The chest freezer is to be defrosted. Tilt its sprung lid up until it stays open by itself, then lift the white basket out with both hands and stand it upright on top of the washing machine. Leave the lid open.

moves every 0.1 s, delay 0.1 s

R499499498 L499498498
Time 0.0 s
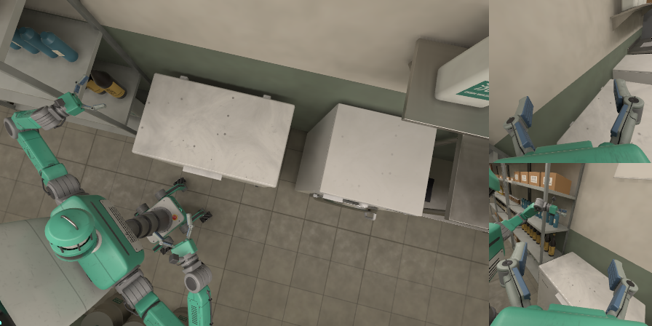C584 R427733219451507587587499549116e448753090 L344742347584507554554508416116e229786320

B502498503
B508492512
B516484524
B524476537
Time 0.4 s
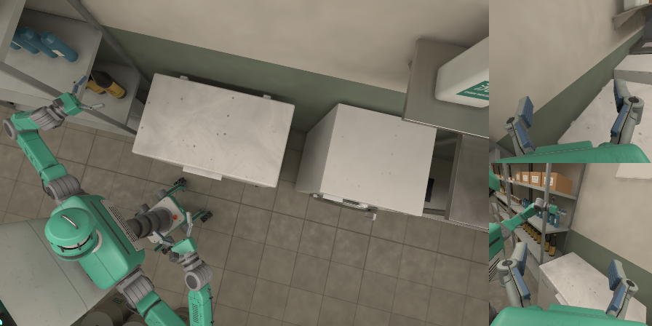C584 R427733221449507586586499551116e451753091 L342742347582507556556507417116e229786319

R507500496 B531469548
B538464557
B544459565
B549456572
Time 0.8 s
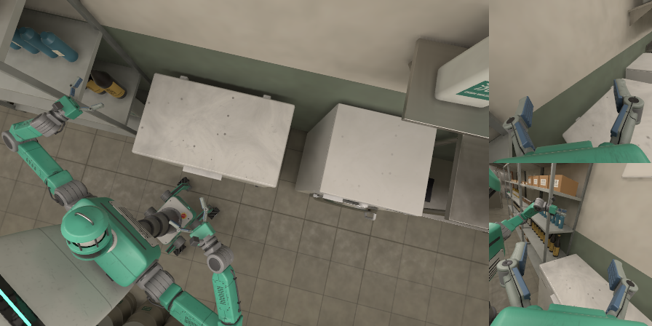C584 R442733233438507578578499563116e479754106 L339742346574507567567508426116e231785305

B551454576
B553454577
L498500501 B552454577
B551455575
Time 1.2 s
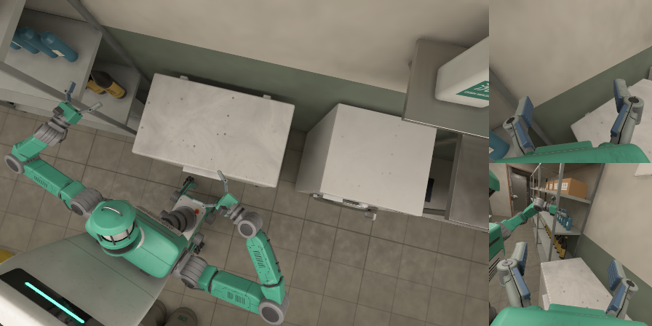C584 R459733256422507562562499578116e521753140 L334742344557507582581508442116e236786281

B547458571
B543461564
B537466555
B530472545
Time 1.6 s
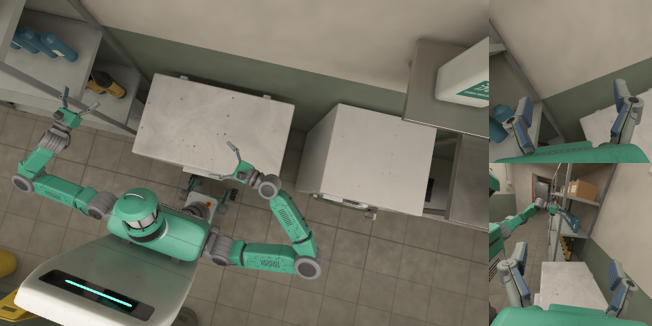C584 R470734280411507546546499589116e554753180 L330742342540507591591508459116e246786259

B522479534
B513486522
B505494510
hold
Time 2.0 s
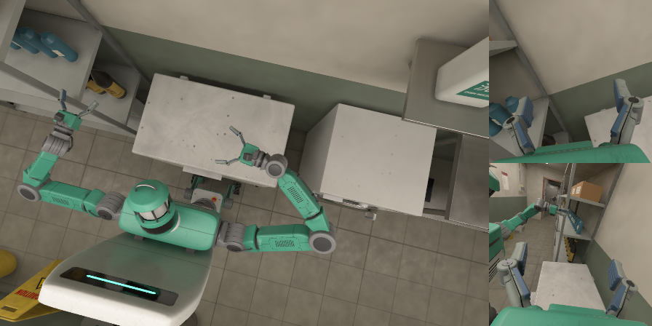C584 R472734291408507538538499593116e567752203 L328742341532507594594508467116e253787249

hold
hold
hold
hold
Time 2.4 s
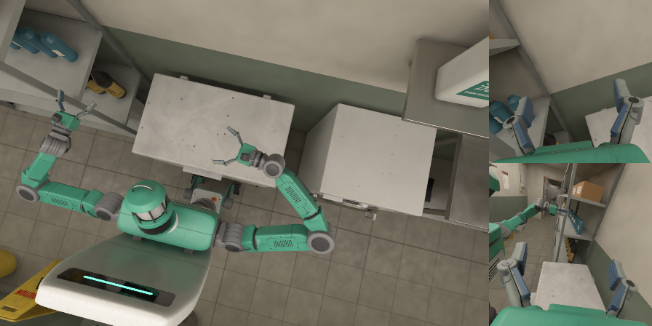C584 R470733291408507538538499593116e567752204 L326742341532507594594508467116e252786249

hold
hold
hold
hold
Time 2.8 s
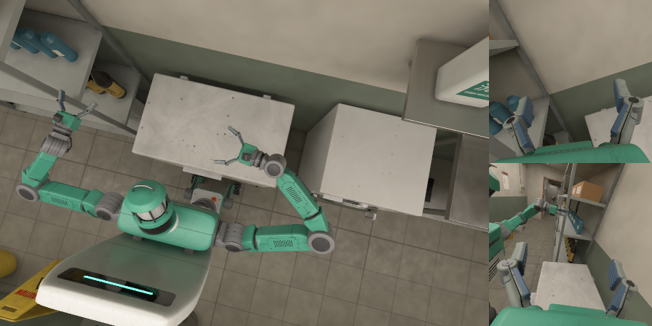C584 R471733291408507538538499593116e567753203 L327742341532507594594508467116e253786249

R495504502500501500460
R489510506500502499460
R479521513500504498460
R472529518501505497500
R467537520501506497460
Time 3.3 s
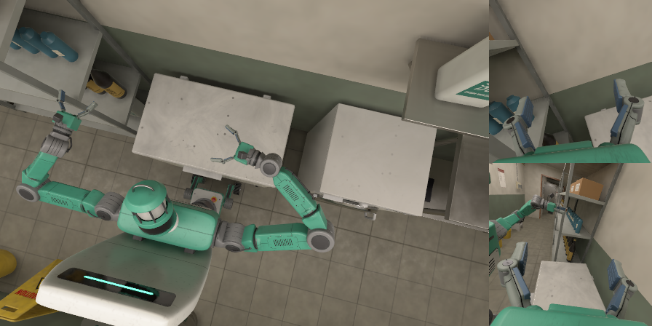C584 R467738294409508540541499591109e566751206 L327742341532507594594508467116e253786249

R466540519501506496460
R467543516501505495460
R469545514501505495460
R470547512500504495468 L501498498
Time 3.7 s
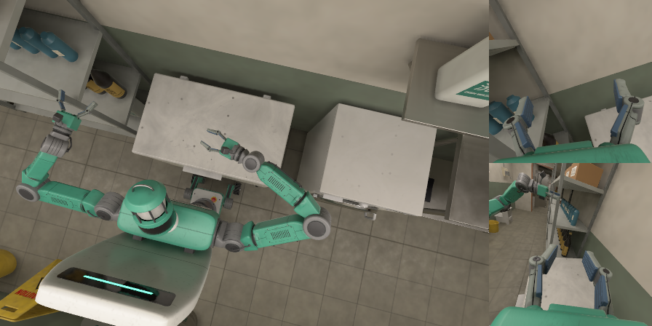C584 R453754302413513547547495588032e562747219 L327742341532507594594508467116e253786249

R470548510500502495500
R470548507500501495500
R470548504501500496500
R469547501502499498500e483522544
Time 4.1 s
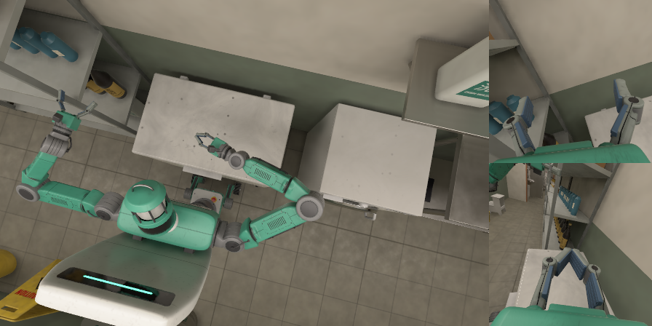C584 R440775307416519550550491586000e556749235 L327742341532507594594508467116e253786249

R468546498502498500500e484531544
R468545494503497502500e483544543
R468545490504497504500e486555539
R471545485506498507500
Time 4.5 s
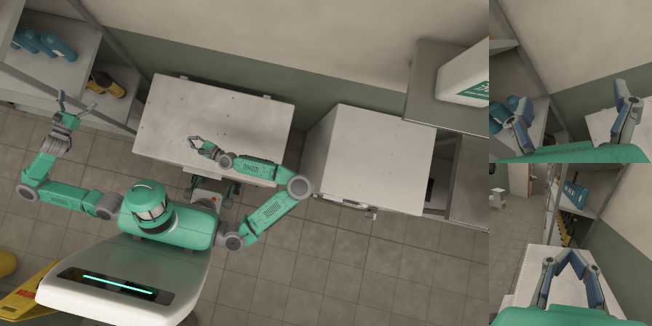C584 R426794307415518549547488587000e549761253 L327742341532507594594508467116e253786249

R473544479507498509500
R478544473507498510500
R482543468507498511500
R487542464507498511500e491585485
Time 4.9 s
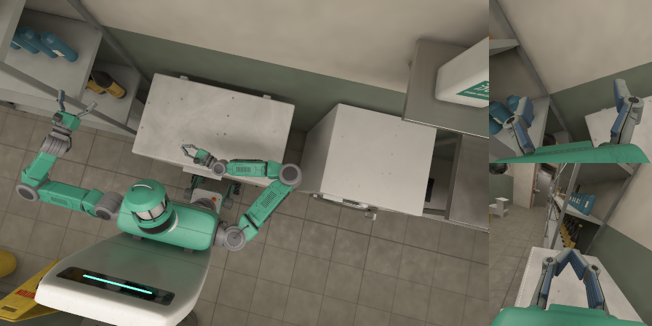C584 R414813300412504547546486588000e544792263 L327742341532507594594508467116e253786249

R490542461506497509500e493577475
R493543460505496507500e494568467
R495544460504495505500
R496544460503494504500
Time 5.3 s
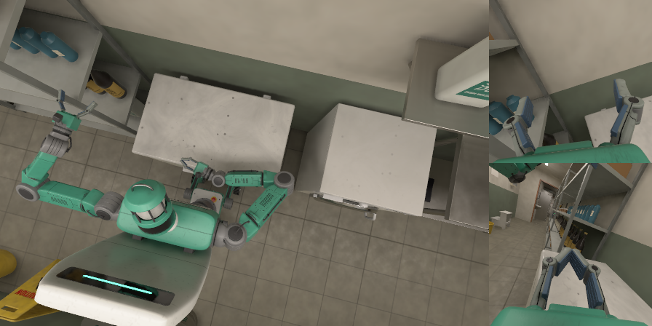C584 R410831285411489543545484588000e542824253 L327742341532507594594508467116e253786249

R496544462502494502500
R497546464501495501500
R499547467500496501500
R500549471e491514494
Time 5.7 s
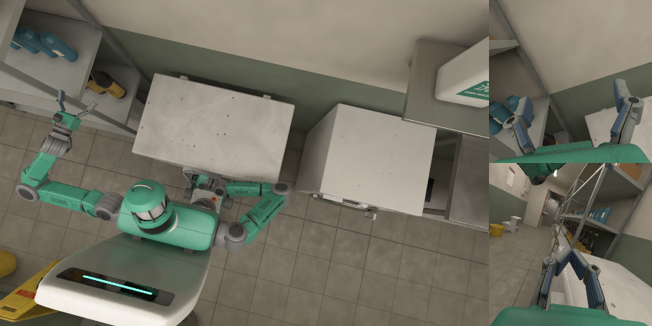C584 R408850269408484536539484591000e540839242 L327742341532507594594508467116e253786249

R501550475499499501500e489517493
R502551482498503502500e485522490
R503551489498507503500e482525486
R502545498499512505500e477529482
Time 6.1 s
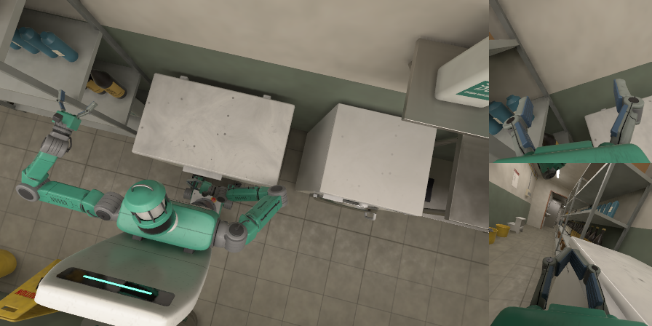C584 R408871259408483536539486591000e535846239 L327742341532507594594508467116e253786249

R502539504500515507500e474530480
R502530508501517508500e473529478
R503522509501518508500
R503515508502519508500
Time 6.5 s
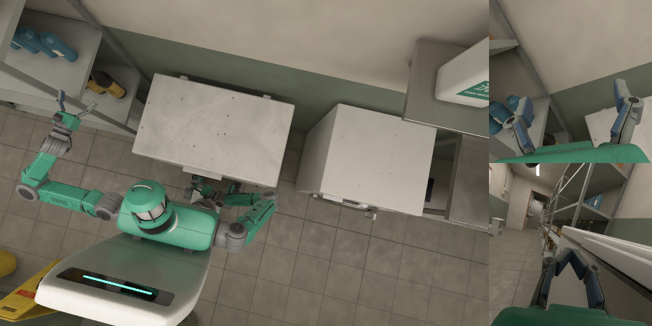C584 R409888260419475553556491582000e525858231 L327742341532507594594508467116e253786249

R504511507502519508500
R505507506503518508500
R506504506503517507500e475516480
R507499510502514506500
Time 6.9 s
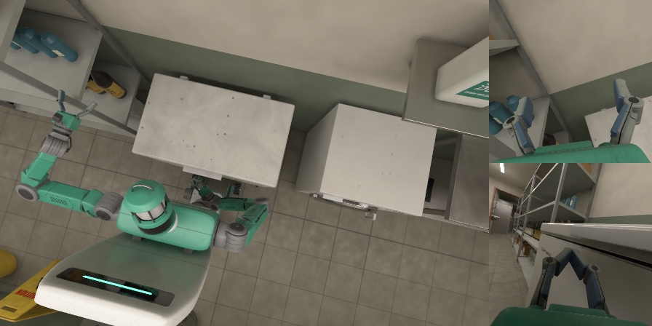C584 R410894264439464570576497565000e515867222 L327742341532507594594508467116e253786249

R508494516501510504500
R508490522501506502500
R507488522
R505489517
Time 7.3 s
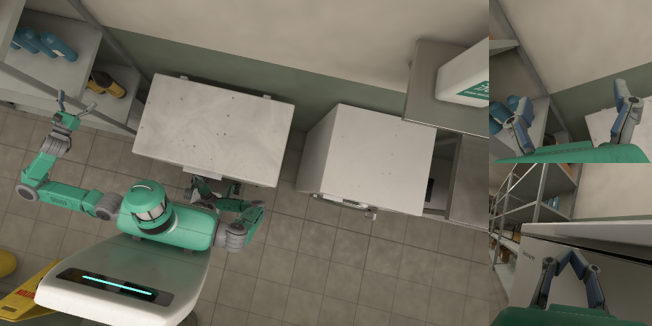C584 R413893270452459578585500552000e510869220 L327742341532507594594508467116e253785249

R503493509e503498503
hold
hold
hold
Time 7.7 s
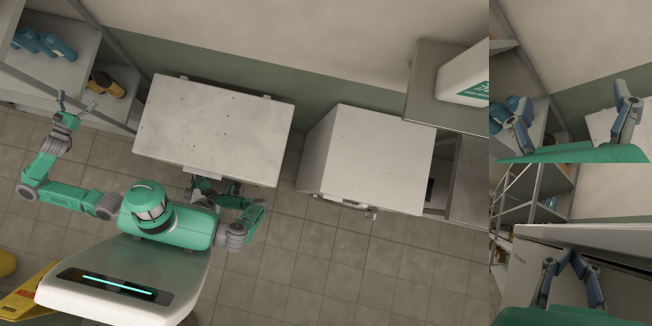C584 R414890275453459578585500552000e511868222 L327742341532507594594508467116e253785249

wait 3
R501498499
R502497499
hold
hold
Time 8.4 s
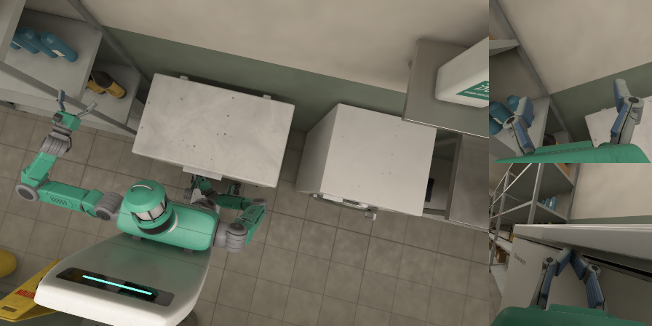C584 R415890275453459578585500552000e512868222 L327742341532507594594508467116e253785249

R500499499
hold
R500497499
R501494499
R501490499
R501486499
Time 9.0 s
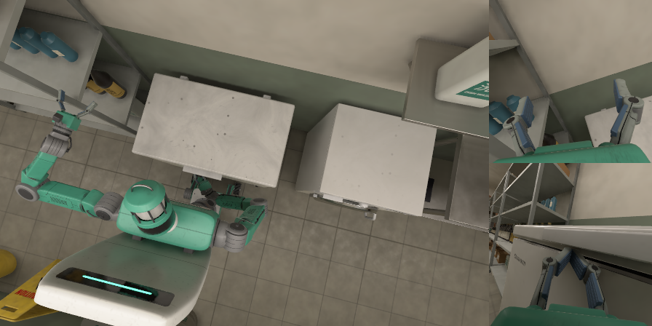C584 R414889275453459578585500552000e512867222 L327742341532507594594508467116e253785249

R500480499
R500470499502500501500e509496501
R500460500503500502500e511495501
R501454501503500503500e512494503
